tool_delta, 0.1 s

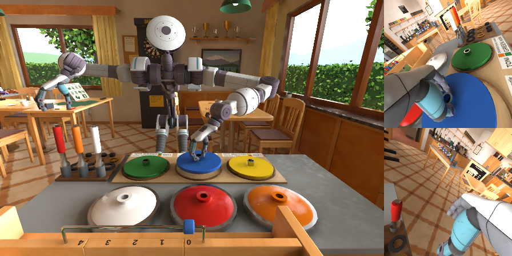R -708 180 947, 0 100 0, -81 0 -59, 84, tips 21 6 153, 30 110 154, 6 110 154. L 38 408 855, 0 100 0, 81 0 58, 28, tips 23 -33 153, 31 -82 155, 6 -80 153. Base. Camera 505, 0 29 96, 100 -1 0

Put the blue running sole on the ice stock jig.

R500500500500500500499t500500501i500500500m500500500 L520513515500500500485t501476493i499517495m501507497 B500500500
